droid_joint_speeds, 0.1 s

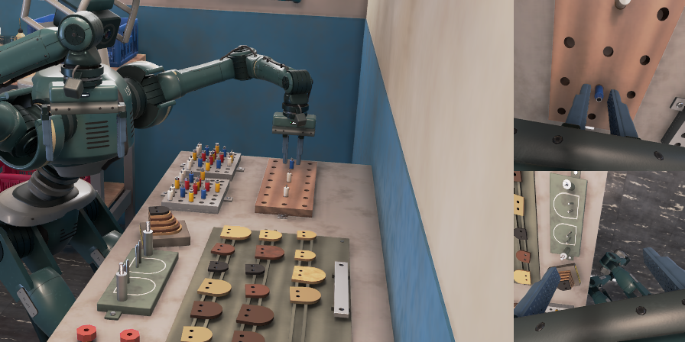R joints 151 60 -122 86 -63 114 -112, 397 -398 247, 0 0 -100, -71 -71 0, 110. L joints 115 61 -109 99 102 -91 -31, 456 326 46, 0 0 -100, -93 -38 0, 24. Torso joints 256. Base. Camera 1211 -1290 640, -44 83 -33, 88 48 4

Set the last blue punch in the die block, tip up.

[0.00, 0.00, 0.00, 0.00, 0.00, 0.00, 0.00, 0.00, 0.00, 0.00, 0.00, 0.00, 0.00, 0.00, 0.00, 0.78, 0.000, 0.000, 0.000, 0.00]
